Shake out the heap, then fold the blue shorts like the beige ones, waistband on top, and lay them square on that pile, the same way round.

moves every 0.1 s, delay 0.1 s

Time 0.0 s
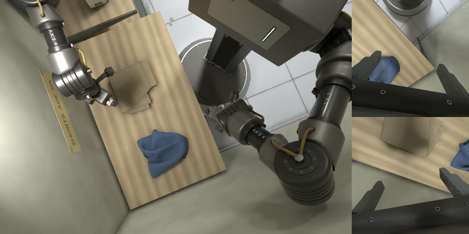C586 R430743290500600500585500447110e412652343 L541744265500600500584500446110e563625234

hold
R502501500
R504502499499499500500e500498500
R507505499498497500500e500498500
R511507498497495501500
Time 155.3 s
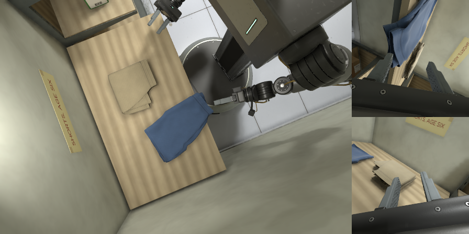C586 R476763364442503419432444546040e565730446 L545792288407531479473405483067e655726313

L502515495
L500512497
L499511497500500500503
L498510497
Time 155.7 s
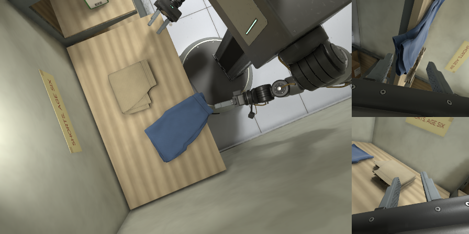C586 R476763364442503419432444546040e565730446 L546798286407530478473405484067e652729312

L497509497
L497506498
L498504499
hold
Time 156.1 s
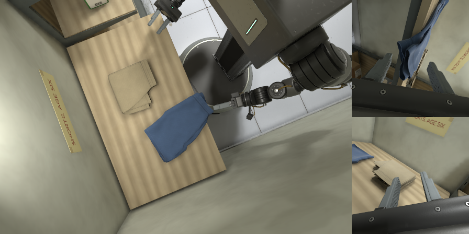C586 R476763363442503419432444546040e565730446 L545801285407530478474405484070e650731311

hold
L500500500499500502509
L500501500498500504519
L499502500497500505500
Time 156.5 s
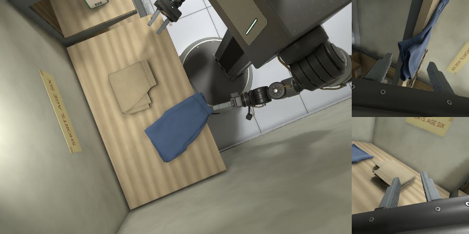C586 R476763364442503419432444546040e565730446 L545801285407528478475404485073e649731311

L498502500496500506520
L499502500496500506500
L499501500497500505500
L497501499498500504500
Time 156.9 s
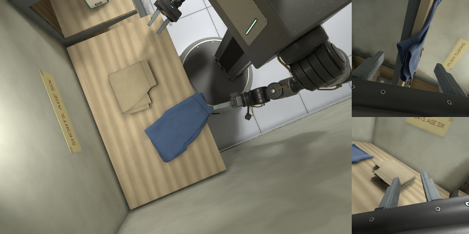C586 R476763364442503419432444546040e565730446 L544802285405518476484402490100e646734311

L495501499498500503500
L492500499498500503500
L490500498
L488500497499500502500
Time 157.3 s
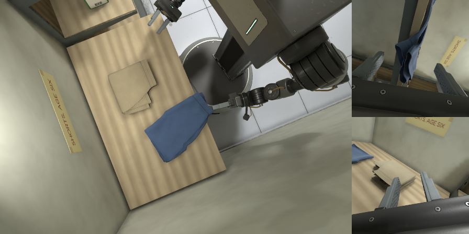C586 R476763364442503419432444546040e565730446 L542802285404513476489401493100e643736310

L487500497499500502500
L486500496498500502500
L486501496
L487500497499500501500
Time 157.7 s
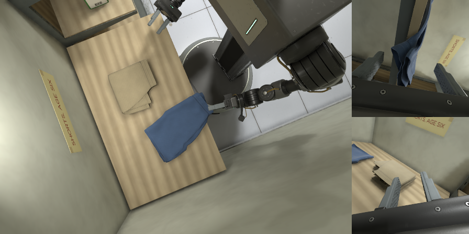C586 R476763364442503419432444546040e565730446 L536802283404510476491401495100e639739309

L490500498
L492500498500500501500
L495500498
L498500499
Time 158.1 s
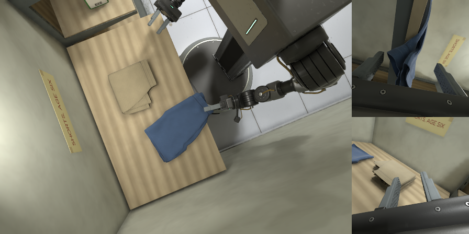C586 R476763364442503419432444546040e565730446 L532802282403508476493400495100e636741308

hold
hold
L500500500500500500485
hold
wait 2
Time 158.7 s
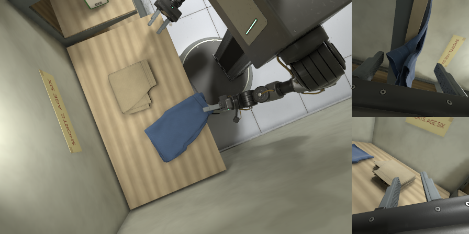C586 R476763364442503419432444546040e565730446 L532803282403508476493400495091e636741308

hold
hold
L500500500500500500487
hold
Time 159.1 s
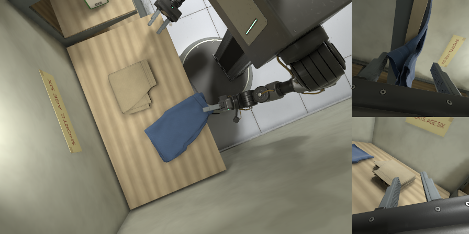C586 R476763364442503419432444546040e565730446 L532803282403508476493400495073e636741308

hold
hold
L500499501500500500487
L501499501
L503499501500500500488
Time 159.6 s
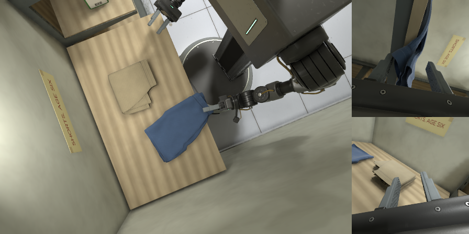C586 R476763363442503419432444546040e565730446 L532802282403508476493400495060e636741309

L503498501
L503498501500500500488
L502498501
L502498501500500500489
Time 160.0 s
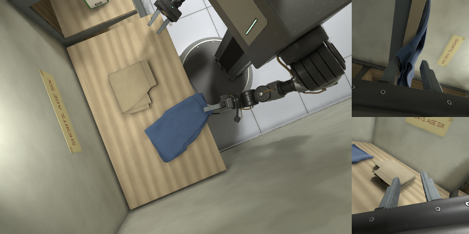C586 R476763364442503419432444546040e565730446 L533802283403509476492400495036e637740309

L502499501
L502499501499500500490
hold
L501499500
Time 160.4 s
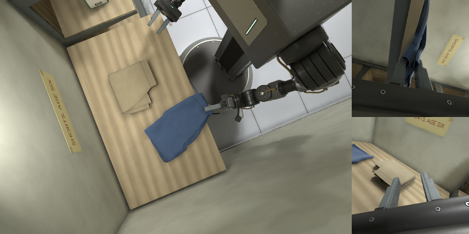C586 R476763364442503419432444546040e565730446 L534801283403508476492400496015e638740309

L500499500501500500493
hold
hold
hold
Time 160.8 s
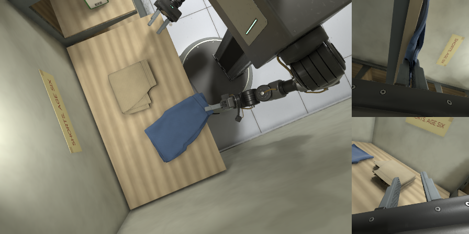C586 R476763364442503419432444546040e565730446 L534801283403509476492400495007e638739309

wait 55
Le502501488
Le503501477
Le501501475
Le498502476
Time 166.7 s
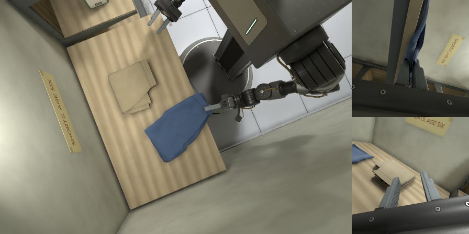C586 R476763364442503419432444546040e565730446 L534801283403509476492400495007e639740302

Le496503476
Le495504477
Le493504477
Le491504478
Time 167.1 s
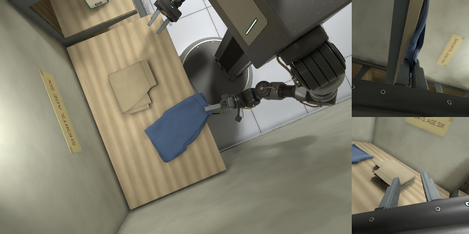C586 R476764364442503419432444546040e565730446 L534801283403509476492400495007e637741291

Le489504478
Le487505479
Le486505482
L499499500e491503488
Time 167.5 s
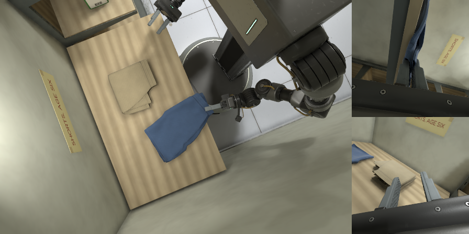C586 R476764363442503419432444546040e565730446 L534801283403509476492400495007e633742283

L499497500e493502489
L498494499
L497491499
L496490498
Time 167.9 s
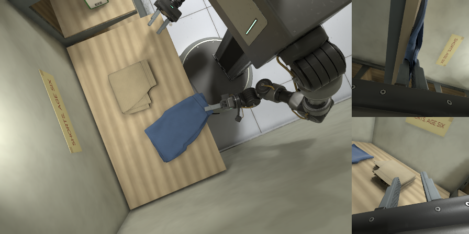C586 R476763363442503419432444546040e565730446 L533799283403509476492400495007e632742279

L495488498500500499500
L495487498
L495487498
L494487497501500500500
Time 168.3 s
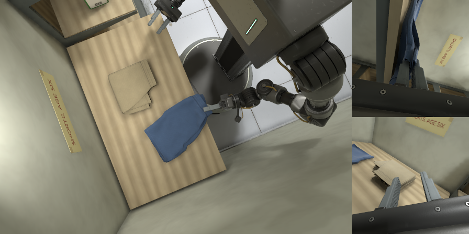C586 R476763363442503419432444546040e565730446 L531793282404510476491401495007e634740275

L493486496
L492485495
L491483495500500499500
L489481494
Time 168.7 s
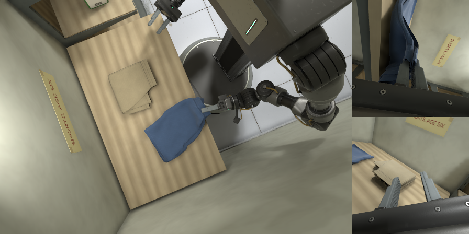C586 R476763364442503419432444546040e565730446 L528787280404511475490401494007e635738271

L488481493501500499500
L487480493
L486479492
L486478492500500499500
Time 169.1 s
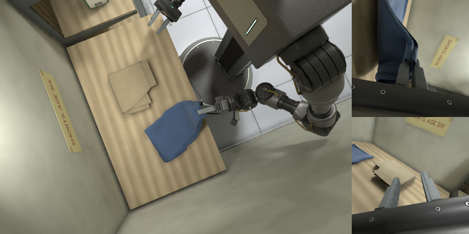C586 R476763363442503419432444546040e565730446 L522778277404512475489401493007e634737266

L485477492501500499500
L485477492
L484477491
L484477492500500499500e491498486
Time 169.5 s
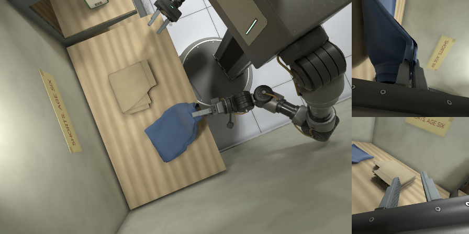C586 R476763363442503419432444546040e565730446 L515768273404514476488401492007e632736261

L484477492501500499500e490498486
L484477492e491499489
L485477493
L485477493500500499500
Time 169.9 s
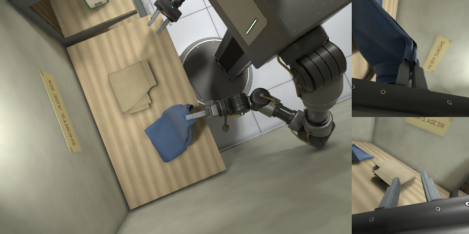C586 R476764364442503419432444546040e565730446 L508759270404515476487401491007e628736257

L486478493
L486479492
L485478491501501500500
L483477490
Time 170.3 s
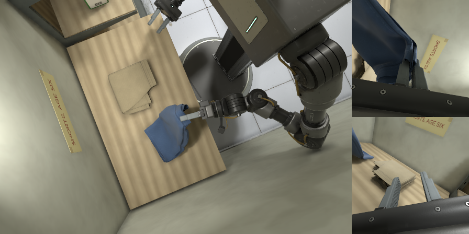C586 R476764364442503418432444547040e565730446 L502749268404517476485402491007e624736254

L482477488500501500500
L481477487
L500502494501500500500 B500500500
hold
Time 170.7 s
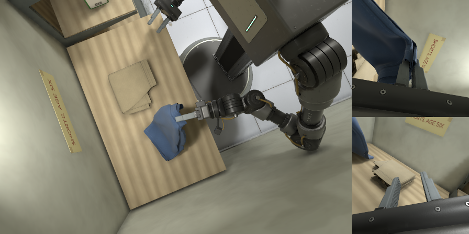C586 R476764365442503418431444547040e565730446 L500745268404517476485402491007e621736252

hold
hold
hold
L500502495
